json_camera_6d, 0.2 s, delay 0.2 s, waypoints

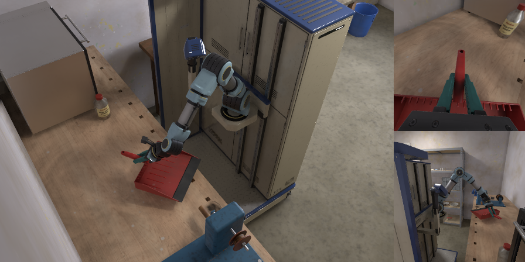R -266 124 1725, -68 26 68, 34 -71 62, 22. Camera 1458, 0 -66 -75
{"arm": {"position": [-0.266, 0.124, 1.725], "rotation": [-0.646, -0.656, -0.391, 0.344, -0.707, 0.618], "gripper": 0.022}}

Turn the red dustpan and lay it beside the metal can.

{"arm": {"position": [-0.279, 0.128, 1.724], "rotation": [-0.747, -0.462, -0.478, 0.043, -0.751, 0.659], "gripper": 0.000}}
